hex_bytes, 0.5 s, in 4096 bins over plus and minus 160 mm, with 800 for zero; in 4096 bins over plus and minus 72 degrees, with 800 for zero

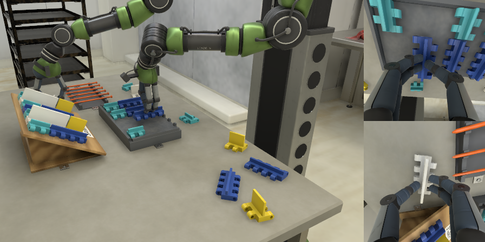R -464 432 1098, 0 100 0, 92 0 39, 17, tips 0 -17 145, 12 18 146, -12 17 147. L -107 406 970, 0 100 -1, -50 1 86, 2, tips 0 9 145, 12 -10 146, -12 -10 146. Base. Camera 482, 0 42 91, 100 -1 0

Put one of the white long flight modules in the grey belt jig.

7FE8078058017F1800FFA8008638018007B48008007A280180B7FD8947FB80B800FFF80080A80C800800800800800800800800800
